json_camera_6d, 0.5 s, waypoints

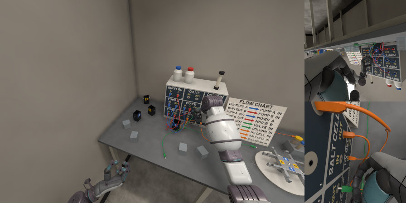R 318 107 874, -45 6 89, 48 85 19, 0, tips 25 49 134, 31 65 136, 9 56 78. L -161 317 595, 38 -92 7, -86 -38 -35, 7, tips 24 -39 133, 26 -77 135, 9 -54 93. Base. Camera 1537, 0 -82 -58
{"right": {"position": [0.318, 0.107, 0.874], "rotation": [0.752, -0.516, 0.410, 0.483, 0.855, 0.189], "gripper": 0.000, "thumb": [0.025, 0.049, 0.134], "index": [0.031, 0.065, 0.136], "middle": [0.009, 0.056, 0.078]}, "left": {"position": [-0.161, 0.317, 0.595], "rotation": [-0.346, -0.074, 0.935, -0.858, -0.378, -0.348], "gripper": 0.007, "thumb": [0.024, -0.039, 0.133], "index": [0.026, -0.077, 0.135], "middle": [0.009, -0.054, 0.093]}, "base": [0.000, 0.000, 0.000]}

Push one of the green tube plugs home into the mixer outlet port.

{"right": {"position": [0.320, 0.100, 0.867], "rotation": [0.753, -0.516, 0.409, 0.483, 0.855, 0.190], "gripper": 0.000, "thumb": [0.028, 0.071, 0.120], "index": [0.032, 0.045, 0.121], "middle": [0.009, 0.056, 0.078]}, "left": {"position": [-0.161, 0.317, 0.594], "rotation": [-0.346, -0.074, 0.935, -0.858, -0.378, -0.348], "gripper": 0.007, "thumb": [0.024, -0.038, 0.133], "index": [0.026, -0.077, 0.135], "middle": [0.009, -0.055, 0.093]}, "base": [0.000, 0.000, 0.000]}
